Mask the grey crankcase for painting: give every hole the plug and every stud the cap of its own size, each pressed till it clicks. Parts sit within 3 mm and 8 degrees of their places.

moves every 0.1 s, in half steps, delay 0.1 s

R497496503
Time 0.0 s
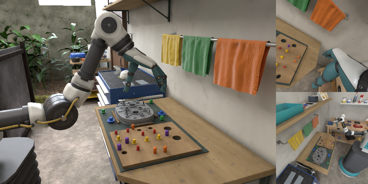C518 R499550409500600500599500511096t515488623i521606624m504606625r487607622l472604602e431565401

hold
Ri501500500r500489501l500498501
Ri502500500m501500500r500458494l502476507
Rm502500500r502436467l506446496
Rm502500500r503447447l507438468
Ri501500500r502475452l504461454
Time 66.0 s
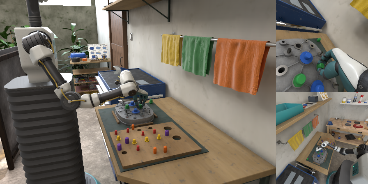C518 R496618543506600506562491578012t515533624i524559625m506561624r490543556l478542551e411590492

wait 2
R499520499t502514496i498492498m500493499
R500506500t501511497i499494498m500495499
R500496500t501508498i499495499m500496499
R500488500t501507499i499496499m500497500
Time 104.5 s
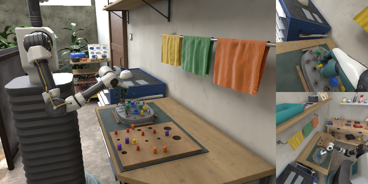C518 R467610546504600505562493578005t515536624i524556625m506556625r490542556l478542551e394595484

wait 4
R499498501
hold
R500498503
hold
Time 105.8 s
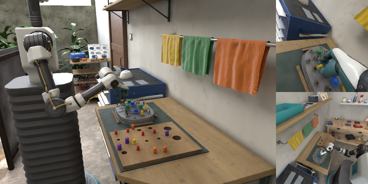C518 R467612546504600505562493578005t515536624i524556625m506556625r490542556l478542551e393596484

R499520501
R499516501
R499514501
R499510501
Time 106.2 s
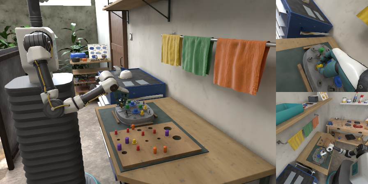C518 R467617546504600505562493578005t515536624i524556625m506556625r490542556l478542551e390597485

R500506503t499510497m500493497r500501500
R500502503
R499500501
hold
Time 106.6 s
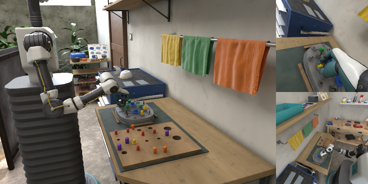C518 R467618546504600505562493578005t515536624i524556625m507556625r490543556l478542551e390597485

hold
R499504501t500513496i499494498
R499512501t500516495i498493498m499491496
R497520500t500517494i498493497
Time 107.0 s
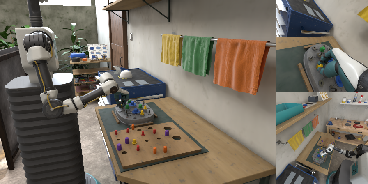C518 R467619546505600505562493578005t515536624i524555625m507556625r490543556l478542551e389597485

R497528500
R497534497
R497538497t502518494
R497540497
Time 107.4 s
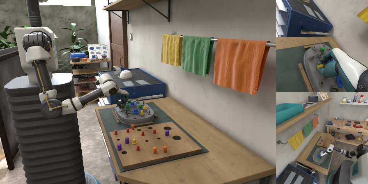C518 R467619546507600507562491578004t514536624i523555625m506556624r490543556l478542551e388597485

hold
hold
R499522499t502513496i499495499m500493498
R500508500t502510497i499497499m500495499
R500496500t501508498m500495499
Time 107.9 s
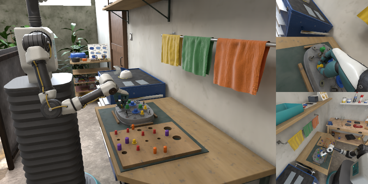C518 R467619546506600506562491578004t514537624i523556625m506556624r490543556l478542551e389597485

R499488501t501507498i500498499m500496499
R499486501t500505499r500500501l500500501
Ri500498499m500496498r500499502l501499502
Rt500504499r500499503l501499503
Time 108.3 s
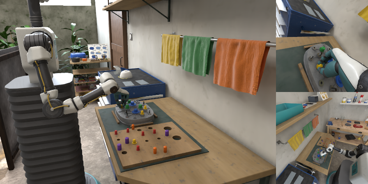C518 R467618546504600505562494578006t515536624i524557625m507557626r490543556l478542551e389597485

hold
R499492504r500499502l500499502
Rt500504499i499498500r500499502
Rt500503499m500497499l500500501
R499492501t500501500i500499500m500499500r500501500l500501500
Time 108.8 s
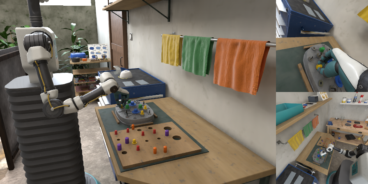C518 R467618546504600505562493578007t515535625i524557625m507556626r490541560l478540554e390597485

R499490501t500499500i500501500m500501500r500501499l500501499
R499482501t500497500i500504500m500504500
R499472499t500496500i500506500m500506500r500500499
R503458483t500494500i500507500m500509500r500500502l500500502
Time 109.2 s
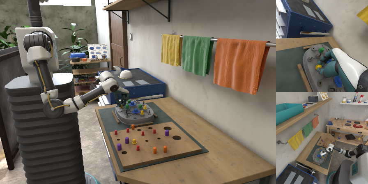C518 R467616546504600505562493578010t515533625i524558625m507558626r490542560l478541554e390597485

R507450462m500506500r500498503
R515456433500498500500r500498504l501498503
R520468409t500499500r500498503l501498503
R524484397r500500502l501499503
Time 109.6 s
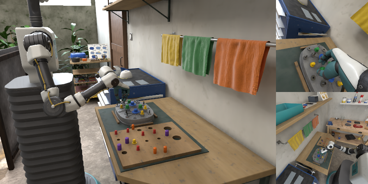C518 R469607539505600505562493578022t515528625i524565625m507566626r490540562l478540556e396591474

R524494394r500500502l500500502
R524502394500498500500
R522508395l500500501
R524512397
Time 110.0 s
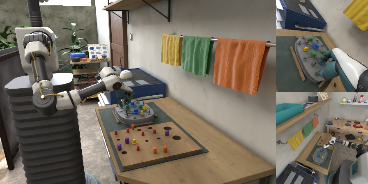C518 R474606516504600506561493579023t515528625i524565626m507566626r491540565l479539559e395575452

R525514395
R524516394500498500500
R524518394
R524520397
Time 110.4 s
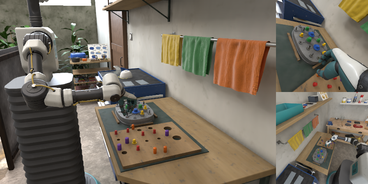C518 R479609494504600506560493580023t515528625i524565626m507566626r491540565l479539559e393563442

R524520400
R524520400497498500500
R521518405
R517514424
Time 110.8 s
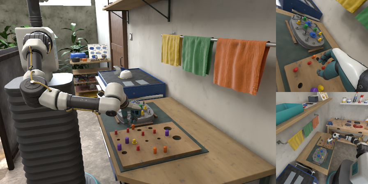C518 R485614472504600506560493580023t515528625i524565626m507566626r491540565l479539559e394560441

R513510439
R508506458
R506502475
R503502489
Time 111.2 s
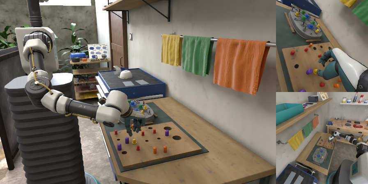C518 R488617457504600506559493580023t515528625i524565626m507566626r491540565l479539559e399561443

R499502499
R499500501
hold
hold
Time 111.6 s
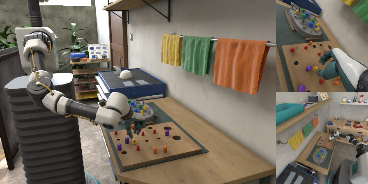C518 R488618456504600505559493580023t515528625i524565626m507566626r491540565l479539559e399562444

hold
R499510504
R497522503
R499528501
R499526501500498500500
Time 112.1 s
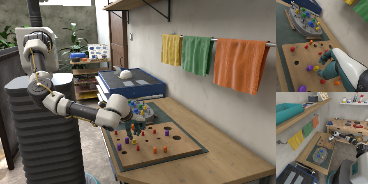C518 R488620456504600505559493580023t515528625i524565626m507566626r491540565l479539559e399563445

R500522503
R499516504t500507500i500495500m499493500
R497508503
R497504500t500507499i500494500m500493499
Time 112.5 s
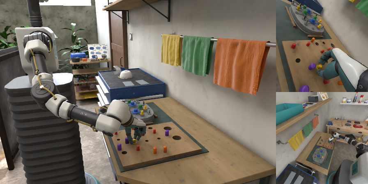C518 R489625456504600506559493581021t515529625i524564626m507565626r491540565l479539559e401566447

Rt500507499i500494500m500493499
Ri500494500m500494500
Rt500499500i500494500m500499500
Rt501503499i499498499m500499499
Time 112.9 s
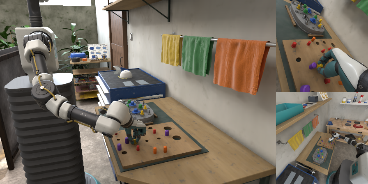C518 R489626456504600506559493581007t515535625i524557626m506557626r491540565l479539559e401566448

R499496501t501508497i499497498m500497497r500501499l500500499
R497486503t502513496i499497498m500495497r500500497l501500497
R499472504t501510497m500496498
R499454516t501508498r500500497
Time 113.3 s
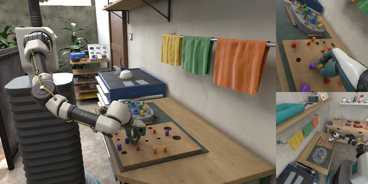C518 R488626456504600506559493581006t515536624i524556625m506556625r491540564l479539558e401566447

R500440531500498500500r500500497l500500498
R500440559l500500498
R503446585501498499500r499500497l500500498
R503458599500498500500t501509498r499500497l500501498
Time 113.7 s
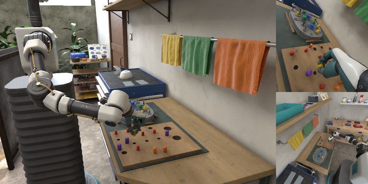C518 R489615462504600505558493581006t515536624i524556625m507556625r491540561l479539555e399562444

R503466605500498500500t501509497l500501498
R505474609r500501498l500501498
R505478612501498499500t501509497l500501498
R503482610500496500500i498495498
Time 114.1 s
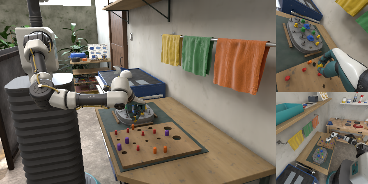C518 R490608483504600505557493582005t515536624i524556625m507557625r490540558l479540553e400565447

R503484610t501510497m499495498r500501499l500501499
R503488610l500501499
R503490610500498500500r500501499
R503492610r500502499
